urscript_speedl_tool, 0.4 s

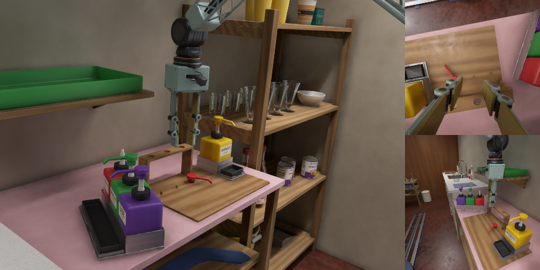R -35 390 1241, 0 100 -1, -84 0 -54, 50. Base. Camera 580, 2 29 96, 100 -7 0

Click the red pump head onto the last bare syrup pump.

speedl(in_tool([-0.062, -0.120, 0.094, -0.01, 0.01, -1.16]), a=5)
rq_move(182)
set_base([0.000, 0.000, 0.000])
